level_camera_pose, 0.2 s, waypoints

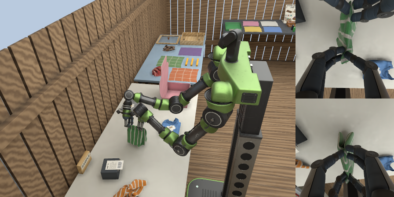R -213 1114 1288, 4 100 -1, 34 -1 94, 1, tips 0 -8 142, 12 9 144, -12 10 145. L -124 1114 1257, -17 98 5, 30 1 95, 0, tips 0 6 141, 12 -8 144, -12 -10 145. Base. Camera 1299, -4 56 82, 100 7 0
R447779572504600499534499594001t500500500i500500500m500500500 L469778564483598505530501595000t500500500i500500500m500500500 B500500500

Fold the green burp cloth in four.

R447778572505600499533499594000t500517491i500486494m500486494 L469778564483598504529501596000t500485492i500513494m500515494
